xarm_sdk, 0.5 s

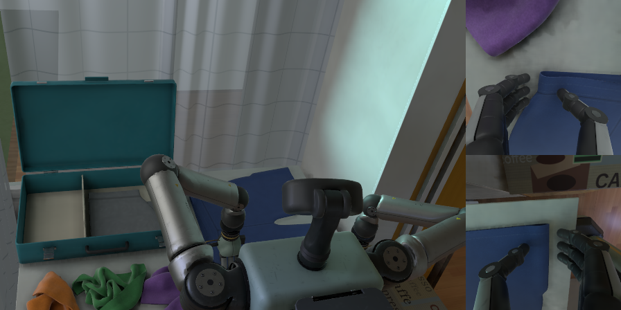R 333 -371 26, -1 0 -100, -100 -1 1, 45, tips 0 -32 145, 23 31 146, 0 31 146, -23 31 146. L 437 45 31, 0 -1 -100, 100 1 0, 44, tips 0 32 145, 23 -30 147, 0 -30 147, -23 -30 147. Base. Camera -599 484 1320, 75 -29 -59, -27 -95 13
right.set_servo_cartesian([333.3, -371.2, 25.7, 179.6, -0.2, -89.4])
right.set_gripper_position(304)
right.move_thumb(0.0, -32.3, 144.8)
right.move_index(23.0, 30.5, 146.4)
right.move_middle(0.0, 30.5, 146.4)
right.move_ring(-23.0, 30.5, 146.4)
left.set_servo_cartesian([436.6, 45.3, 31.0, -179.8, 0.7, 90.8])
left.set_gripper_position(299)
left.move_thumb(0.0, 31.8, 144.7)
left.move_index(23.0, -30.2, 146.9)
left.move_middle(0.0, -30.2, 146.9)
left.move_ring(-23.0, -30.2, 146.9)
base.move(0.0, 0.0, 0.0)

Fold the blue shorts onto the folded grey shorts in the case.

right.set_servo_cartesian([334.5, -370.2, 23.0, 179.7, -0.2, -89.3])
right.set_gripper_position(303)
right.move_thumb(0.0, -32.2, 144.6)
right.move_index(23.0, 30.0, 146.5)
right.move_middle(0.0, 30.0, 146.5)
right.move_ring(-23.0, 30.0, 146.5)
left.set_servo_cartesian([437.6, 45.8, 27.3, -179.9, 0.8, 90.8])
left.set_gripper_position(303)
left.move_thumb(0.0, 32.7, 145.0)
left.move_index(23.0, -30.8, 147.1)
left.move_middle(0.0, -30.8, 147.1)
left.move_ring(-23.0, -30.8, 147.1)
base.move(0.1, -0.2, 0.0)
